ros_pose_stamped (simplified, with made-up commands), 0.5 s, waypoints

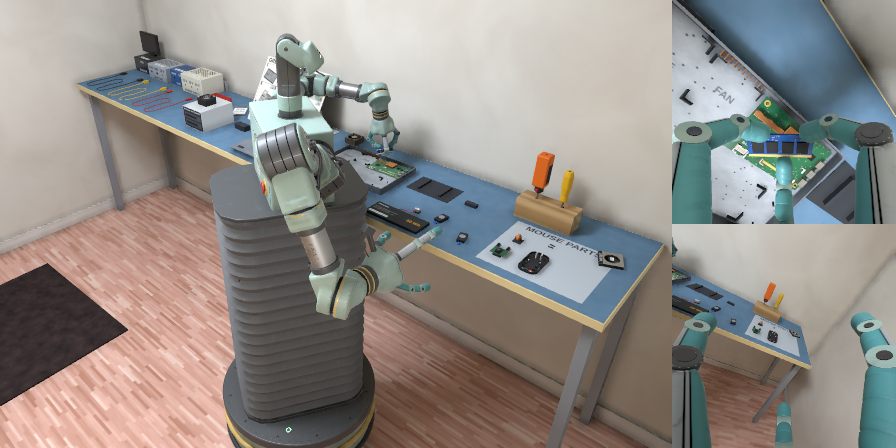R 177 -486 1099, 88 47 -8, 47 -88 -4, 142, tips 0 -82 147, 71 41 147, -71 41 147. L 475 443 891, 20 12 -97, 93 27 23, 36, tips 0 25 132, 22 -11 131, -25 -14 133. Base. Camera -260 -1373 1788, 24 81 -53, 96 -29 -1
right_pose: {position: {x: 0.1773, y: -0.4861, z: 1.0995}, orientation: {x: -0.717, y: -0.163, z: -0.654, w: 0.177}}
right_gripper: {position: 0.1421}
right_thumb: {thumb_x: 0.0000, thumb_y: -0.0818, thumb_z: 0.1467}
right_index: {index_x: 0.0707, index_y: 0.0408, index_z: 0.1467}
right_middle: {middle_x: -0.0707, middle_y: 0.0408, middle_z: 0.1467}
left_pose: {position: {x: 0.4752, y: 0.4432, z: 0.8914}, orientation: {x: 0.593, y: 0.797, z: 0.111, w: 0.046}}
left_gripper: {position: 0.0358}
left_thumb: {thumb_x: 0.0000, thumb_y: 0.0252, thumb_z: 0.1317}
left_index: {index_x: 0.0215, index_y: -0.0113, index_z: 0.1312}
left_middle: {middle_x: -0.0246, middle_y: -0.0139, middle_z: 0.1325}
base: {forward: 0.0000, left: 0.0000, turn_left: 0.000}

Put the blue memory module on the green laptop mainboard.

right_pose: {position: {x: 0.1774, y: -0.4863, z: 1.0993}, orientation: {x: -0.717, y: -0.164, z: -0.654, w: 0.176}}
left_pose: {position: {x: 0.4741, y: 0.3732, z: 0.8691}, orientation: {x: 0.834, y: 0.551, z: 0.005, w: -0.006}}
left_gripper: {position: 0.0214}
left_thumb: {thumb_x: 0.0000, thumb_y: 0.0237, thumb_z: 0.1308}
left_index: {index_x: 0.0194, index_y: -0.0113, index_z: 0.1304}
left_middle: {middle_x: -0.0192, middle_y: -0.0104, middle_z: 0.1296}
base: {forward: 0.0001, left: 0.0000, turn_left: -0.001}
